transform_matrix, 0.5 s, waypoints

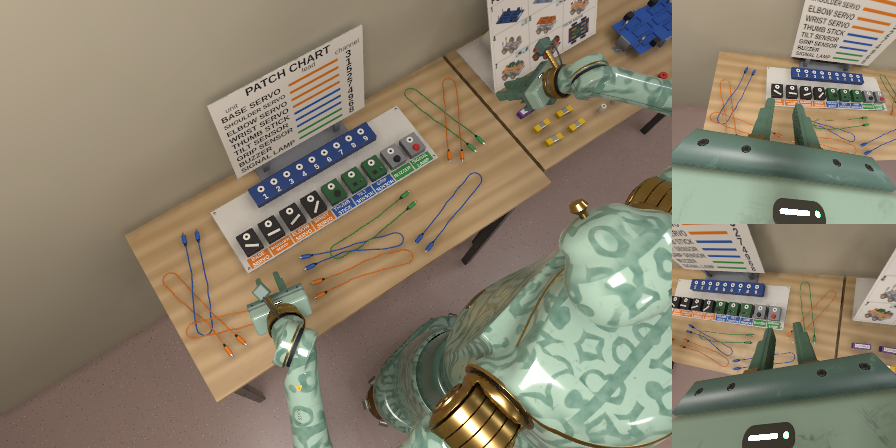R 419 -400 358, 63 11 -77, 16 -99 -1, 26. L 460 293 333, 74 -27 -62, -34 -94 0, 26. Base. Camera 169 398 1412, 25 -25 -93, -69 -72 1
right matrix: 0.760 0.164 0.629 0.419 0.120 -0.986 0.112 -0.400 0.639 -0.010 -0.769 0.358; gripper: 0.026
left matrix: 0.580 -0.342 0.740 0.460 -0.215 -0.940 -0.266 0.293 0.786 -0.005 -0.618 0.333; gripper: 0.026
base: 0.000 0.000 0.000

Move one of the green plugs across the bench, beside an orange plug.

right matrix: 0.760 0.164 0.629 0.419 0.120 -0.986 0.112 -0.399 0.639 -0.010 -0.769 0.238
left matrix: 0.584 -0.342 0.736 0.460 -0.209 -0.940 -0.270 0.294 0.784 0.004 -0.621 0.213
